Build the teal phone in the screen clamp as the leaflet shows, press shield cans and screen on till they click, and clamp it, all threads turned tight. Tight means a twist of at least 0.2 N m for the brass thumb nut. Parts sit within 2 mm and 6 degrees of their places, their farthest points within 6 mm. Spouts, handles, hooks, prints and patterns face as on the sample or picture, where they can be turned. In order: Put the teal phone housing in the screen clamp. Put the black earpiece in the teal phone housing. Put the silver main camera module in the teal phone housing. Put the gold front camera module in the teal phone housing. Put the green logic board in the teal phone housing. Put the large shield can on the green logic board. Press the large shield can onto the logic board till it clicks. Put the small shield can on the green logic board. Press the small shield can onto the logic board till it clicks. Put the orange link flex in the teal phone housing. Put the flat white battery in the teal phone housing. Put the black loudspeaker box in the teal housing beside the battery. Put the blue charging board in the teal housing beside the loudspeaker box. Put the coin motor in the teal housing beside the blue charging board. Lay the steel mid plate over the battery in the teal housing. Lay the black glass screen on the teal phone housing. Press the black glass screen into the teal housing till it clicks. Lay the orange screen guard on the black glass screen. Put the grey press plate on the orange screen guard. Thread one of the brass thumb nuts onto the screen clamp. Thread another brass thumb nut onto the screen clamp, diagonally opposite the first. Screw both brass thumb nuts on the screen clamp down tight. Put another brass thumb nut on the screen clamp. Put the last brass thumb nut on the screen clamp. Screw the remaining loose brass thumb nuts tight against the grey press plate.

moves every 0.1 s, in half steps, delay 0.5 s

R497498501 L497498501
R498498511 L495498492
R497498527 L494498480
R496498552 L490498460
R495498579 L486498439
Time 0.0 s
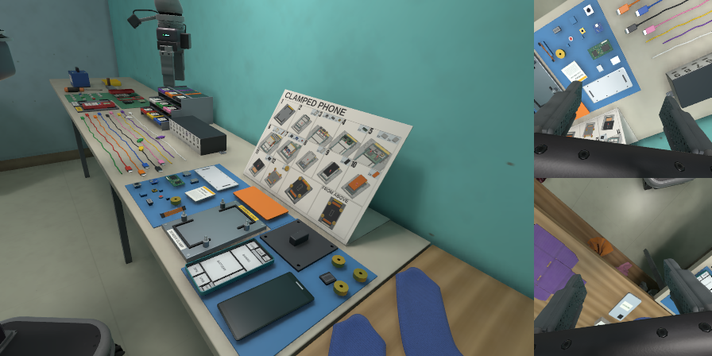C527 R421526278500600499498501600094e379421306 L441537455500600500497500600094e393431439

R496498597 L485498438
R495498606 L488500455
R495498608 L492500476
R497498609 L496498491
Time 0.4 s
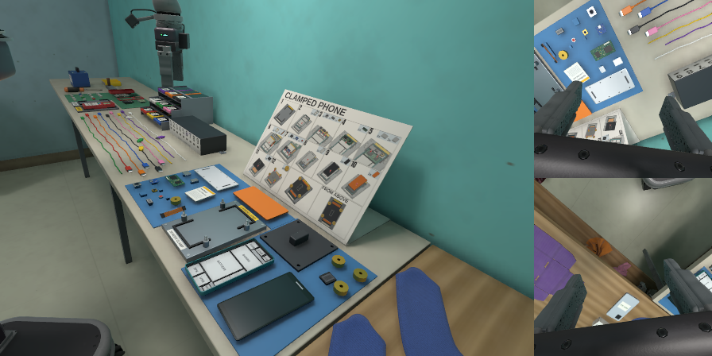C527 R420526284500600499498501600094e378420309 L440537451500600500497500600094e393430436

R495498608
R495500608
R495500608
R494498607
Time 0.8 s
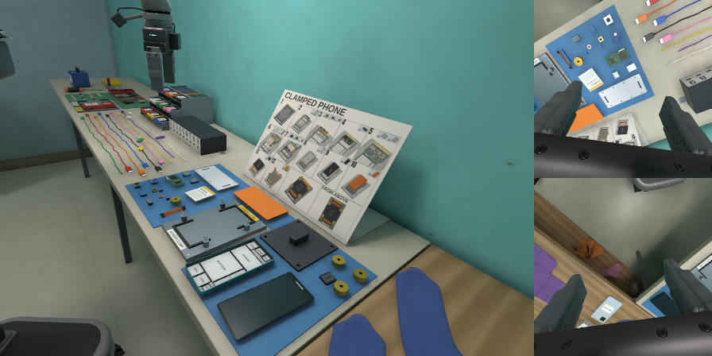C527 R420526303500600499498501600094e376418317 L438537441500600501497499600094e392429431

R495498606
R496500604
R495500587
R496498559
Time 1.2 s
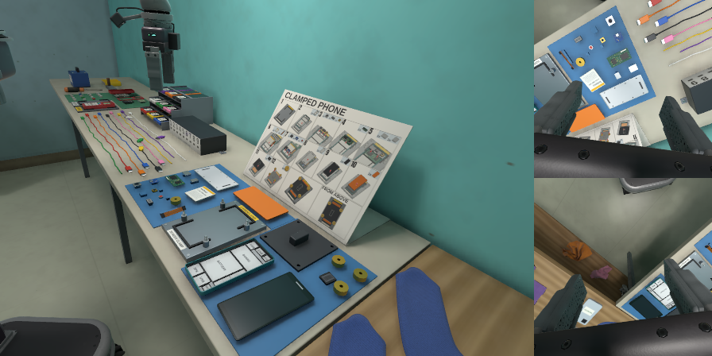C527 R420526329500600498498502600094e374417329 L438537440500600500497500600094e392429431

R499498532
R497498512
hold
hold
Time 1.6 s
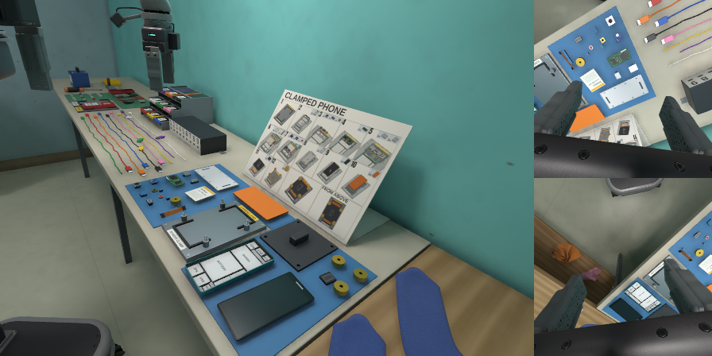C527 R420526350500600499498501600094e375418337 L438537440500600500497500600094e392429431

hold
hold
hold
R497498498 L496498500
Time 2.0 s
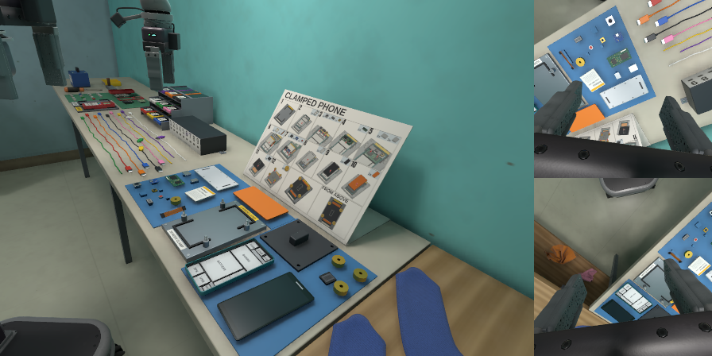C527 R420526355500600499498501600094e375418339 L438537440500600500497500600094e392429431

hold
L497496498
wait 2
B500499501
B503495505
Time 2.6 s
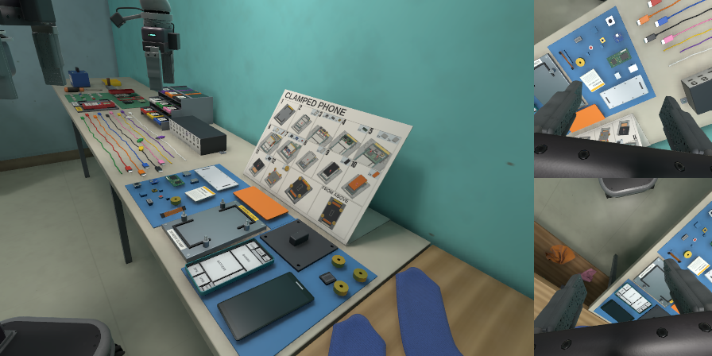C527 R420526355500600500498500600094e375418339 L438537440500600500497500600094e391428431

B508488514
B514479523
B519471532
B524464540
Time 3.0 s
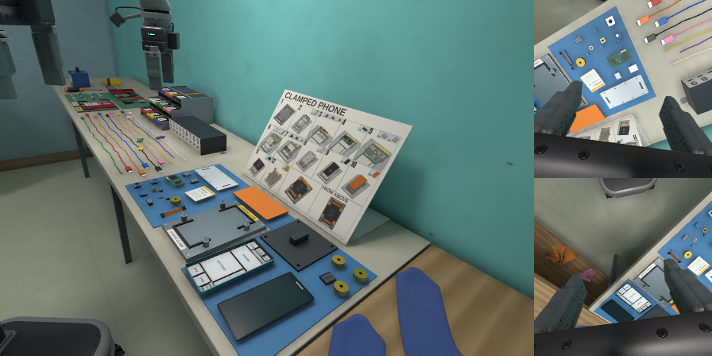C527 R420526355500600500498500600094e375418338 L438537440500600500497500600094e391428431

B528458547
B532454553
B535450558
B538446562
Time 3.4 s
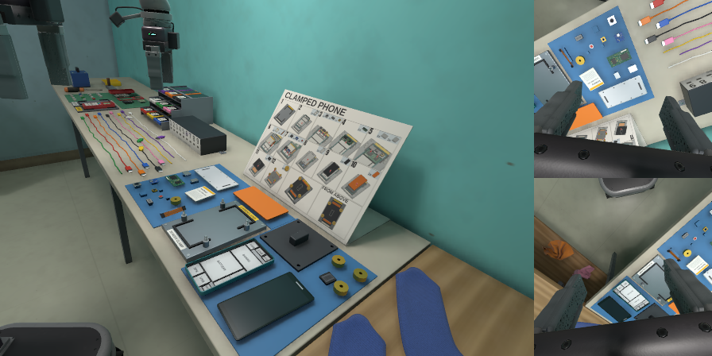C527 R426526353501600500492500600094e383418333 L439537440500600500490500600094e393428426

B539444564
B540444564
B539445564
B538447562
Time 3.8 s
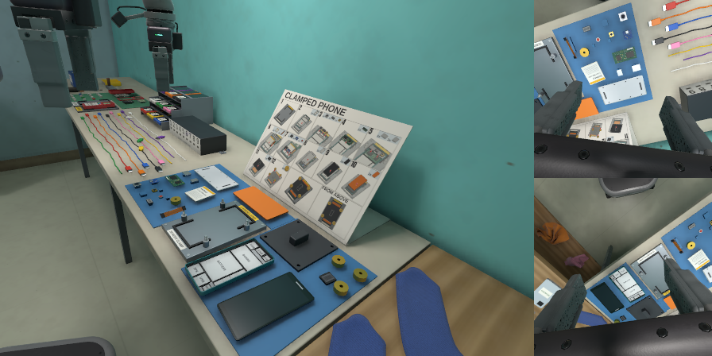C527 R440526349501600500479500598094e397418326 L442537437500600500477500597094e397428420

B535449558
B532453553
B528459547
B524465540
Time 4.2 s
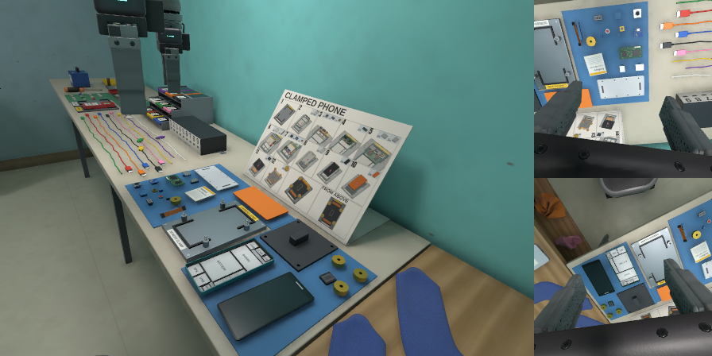C527 R465526348500600500458500591094e430418316 L447537434500600500457500590094e408428407

B519472532
B514479524
B508487515
hold
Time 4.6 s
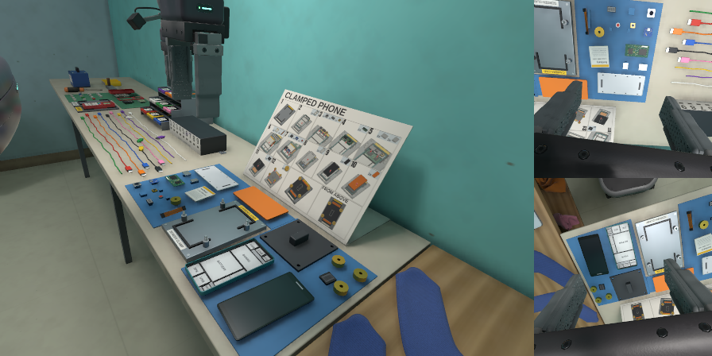C527 R481526350500600500445500584094e449418313 L451537432500600500444500583094e415428400

hold
hold
hold
L503500499
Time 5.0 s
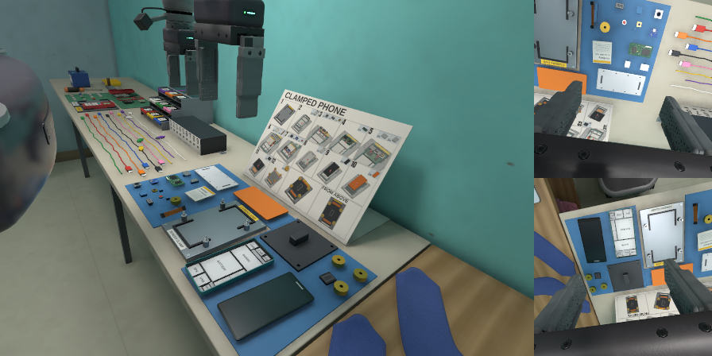C527 R491526353500600500438500578094e464418313 L453537432500600500436500577094e421428396

hold
hold
hold
hold
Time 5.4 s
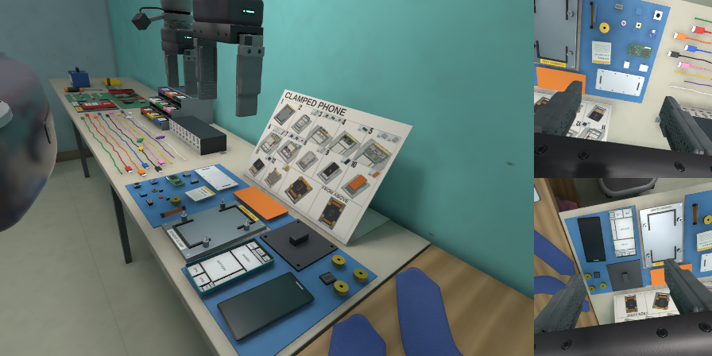C527 R489526353501600500438500578094e464418313 L452537432500600500436500577094e421428396

hold
hold
R501506498e502508501 L501506498e502508501
R499518497e500518500 L499516497e500518500
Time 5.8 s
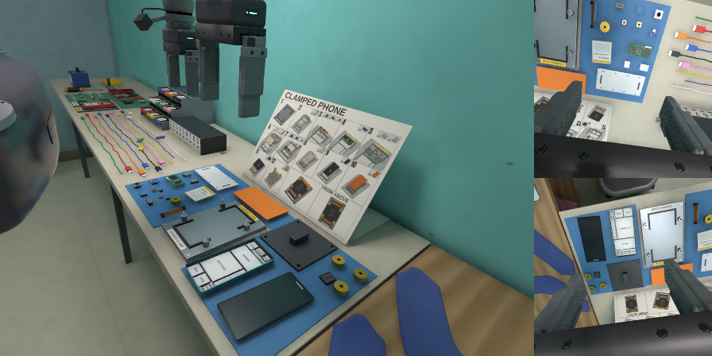C527 R490526353500600500438500578094e464418313 L453537432500600500436500577094e421428396

R499528497e500530500 L499528497e500530500
R498538499e502538501 L498538499e502540501
R498548499e504544505 L498548499e502546504
R499550497e504546505 L498550499e502548504
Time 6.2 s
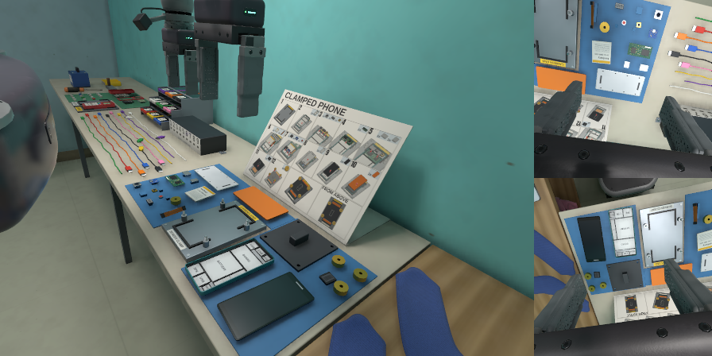C527 R490527353500600500438500578094e465418313 L453537432500600500436500577094e421429396

R499544497e500544500 L499544497e502544501
R498542499e500544500 L499540497e500542500
R498540499e500542500 L499540497e500544500
R499540497e500542500 L499540497e500544500
